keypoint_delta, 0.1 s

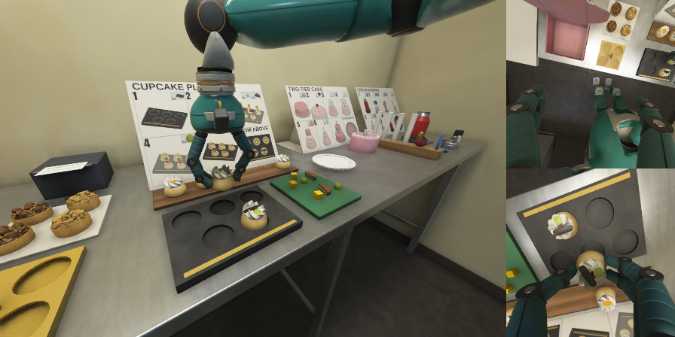R -59 148 296, -1 100 -1, -96 -1 -29, 38, tips 0 -27 145, 12 27 146, -12 27 147. L -341 -177 -17, 1 100 0, 77 -1 63, 126, tips 0 75 145, 12 -74 147, -12 -74 147. Base. Head -39 24. Camera 235, 0 41 91, 100 0 0

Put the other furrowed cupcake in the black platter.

R500500482480500508521500492t500504499i500497499m500495499 B500500500
